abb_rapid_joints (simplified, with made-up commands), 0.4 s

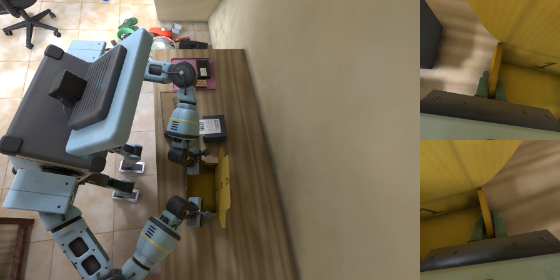R joints 99 52 -81 116 40 -76 64, 573 -245 26, 59 -5 -81, 4 -100 9, 17. L joints 130 2 -116 97 60 -74 112, 542 -24 25, 57 8 -82, 12 -99 -1, 9. Torso joints 358. Base. Camera 467 -295 1022, 8 38 -92, 99 9 12
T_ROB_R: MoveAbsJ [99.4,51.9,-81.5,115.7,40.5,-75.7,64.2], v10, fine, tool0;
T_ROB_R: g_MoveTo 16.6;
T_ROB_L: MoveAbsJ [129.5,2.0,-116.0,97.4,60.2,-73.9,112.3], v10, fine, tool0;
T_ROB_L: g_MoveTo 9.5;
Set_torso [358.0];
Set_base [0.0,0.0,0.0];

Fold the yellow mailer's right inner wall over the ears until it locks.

T_ROB_R: MoveAbsJ [97.2,50.9,-82.9,114.3,36.8,-74.4,65.9], v50, fine, tool0;
T_ROB_R: g_MoveTo 13.2;
T_ROB_L: MoveAbsJ [129.4,0.8,-116.3,96.2,60.4,-75.2,112.9], v20, fine, tool0;
T_ROB_L: g_MoveTo 7.1;
Set_torso [357.1];
